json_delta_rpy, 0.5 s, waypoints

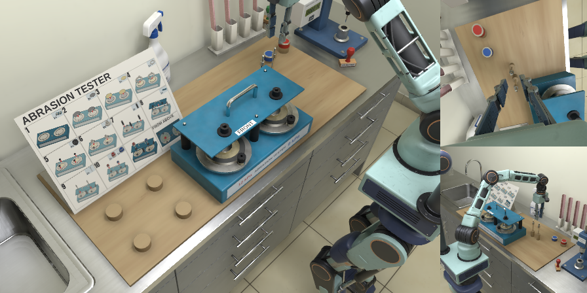R 591 -45 220, -1 0 -100, -100 0 1, 35. Base. Camera -91 887 1002, 46 -46 -76, -70 -72 1

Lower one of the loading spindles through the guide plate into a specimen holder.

{"arm": {"position": {"x": 4.6, "y": -7.0, "z": -65.5}, "rotation": {"roll": -0.2, "pitch": -0.2, "yaw": -0.5}}, "base": {"forward": 0.0, "left": 0.1, "turn_left": 0.0}}
